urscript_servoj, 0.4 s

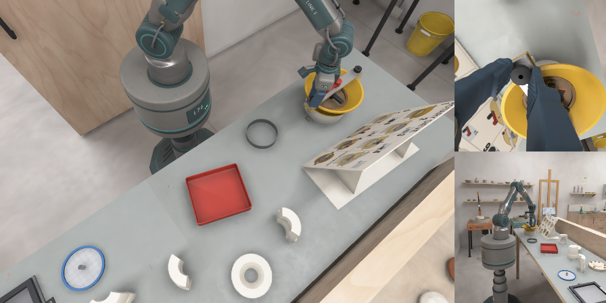R joints -21 31 103 0 45 -5, 539 193 149, 1 1 -100, -44 90 0, 26. Torso joints 258. Base. Camera 640 -478 928, -26 36 -90, 81 58 0
servoj([-0.3605, 0.5394, 1.8043, 0.0064, 0.7863, -0.0944])
rq_move(181)
set_torso([0.258])
set_base([0.000, 0.000, 0.0000])

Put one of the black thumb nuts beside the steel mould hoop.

servoj([-0.3491, 0.5196, 1.8385, -0.0015, 0.7752, -1.0711])
rq_move(254)
